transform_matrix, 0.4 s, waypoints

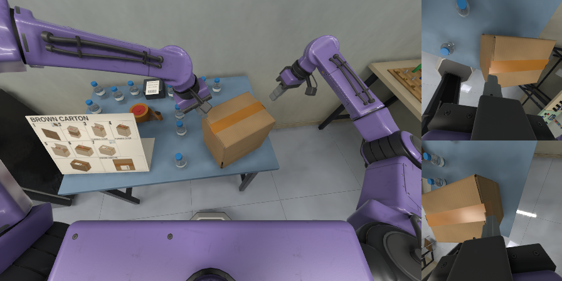R 603 -261 277, 5 35 -94, 45 -85 -29, 0. L 467 25 332, 12 -27 -95, 39 -87 30, 0. Base. Head 0 60. Camera 118 -1 758, 50 0 -87, 0 -100 0
right matrix: 0.893 0.447 0.050 0.603 0.404 -0.847 0.346 -0.261 0.197 -0.289 -0.937 0.277; gripper: 0.000
left matrix: 0.911 0.393 0.123 0.467 0.412 -0.869 -0.273 0.025 -0.001 0.300 -0.954 0.332; gripper: 0.000
base: 0.000 0.000 0.000
head: 0.000 1.050

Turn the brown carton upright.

right matrix: 0.891 0.451 0.049 0.603 0.408 -0.845 0.346 -0.261 0.197 -0.289 -0.937 0.243
left matrix: 0.909 0.397 0.124 0.466 0.416 -0.867 -0.273 0.025 -0.001 0.300 -0.954 0.259
base: 0.000 0.000 0.001
